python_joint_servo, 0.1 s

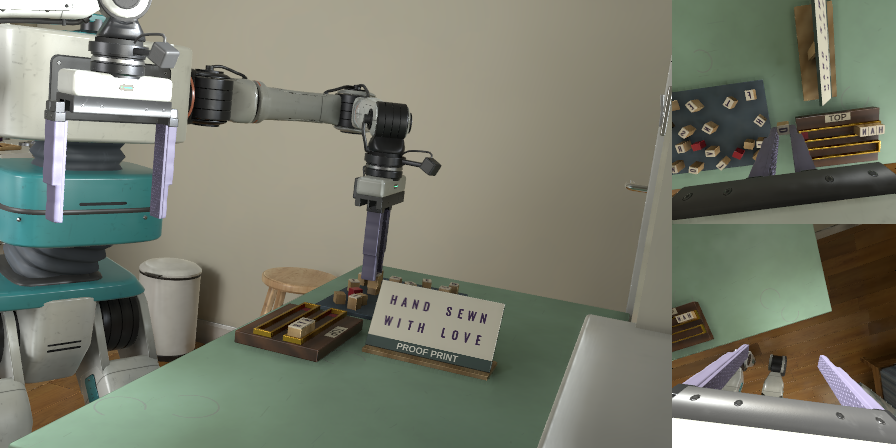R joints 111 37 -91 105 -71 97 -111, 417 -141 227, 0 0 -100, 0 -100 0, 128. L joints 90 78 -90 115 -90 90 63, 387 377 98, 0 0 -100, 44 -90 0, 21. Torso joints 301. Base. Camera 1331 -632 418, -71 68 -17, 68 73 11
right.servo_j([1.929, 0.645, -1.591, 1.834, -1.242, 1.684, -1.936])
right.gripper.move(0.128)
left.servo_j([1.567, 1.362, -1.563, 2.003, -1.573, 1.575, 1.095])
left.gripper.move(0.021)
torso.move(0.301)
base.move(0.000, 0.000, 0.000)

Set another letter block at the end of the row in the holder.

right.servo_j([1.928, 0.646, -1.591, 1.834, -1.242, 1.684, -1.936])
left.servo_j([1.549, 1.280, -1.544, 2.038, -1.578, 1.577, 0.836])
left.gripper.move(0.000)
